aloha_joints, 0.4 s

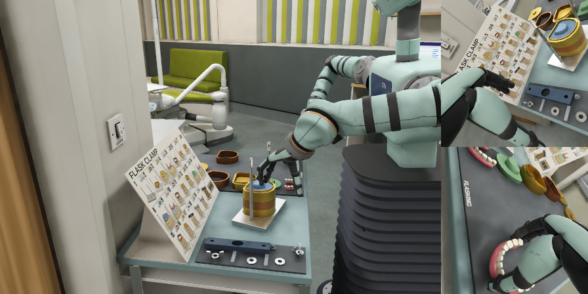R joints 37 91 -81 125 15 -21 68, 327 -314 785, 0 0 -100, 82 57 0, 61, tips 13 2 105, 18 75 106, 3 76 105. L joints 34 107 -37 108 136 -50 -19, 438 399 1019, 0 0 -100, -77 64 0, 81, tips 13 10 103, 18 -89 104, 3 -90 105. Torso joints 258. Base. Camera 500 1138 1396, 10 -93 -35, -100 -9 -4
[0.598, 1.859, -0.644, 1.888, 2.372, -0.873, -0.340, 1.00, 0.013, 0.010, 0.103, 0.018, -0.089, 0.104, 0.003, -0.090, 0.105, 0.637, 1.585, -1.411, 2.176, 0.257, -0.365, 1.194, 0.76, 0.013, 0.002, 0.105, 0.018, 0.075, 0.106, 0.003, 0.076, 0.105, 0.258, 0.000, 0.000, 0.000]

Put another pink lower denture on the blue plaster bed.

[0.599, 1.857, -0.644, 1.886, 2.371, -0.875, -0.338, 1.00, 0.013, 0.010, 0.103, 0.018, -0.089, 0.104, 0.003, -0.090, 0.105, 0.831, 1.587, -1.462, 2.280, 0.517, -0.521, 1.145, 0.57, 0.014, 0.013, 0.105, 0.017, 0.069, 0.106, 0.004, 0.071, 0.105, 0.258, 0.000, 0.000, 0.000]
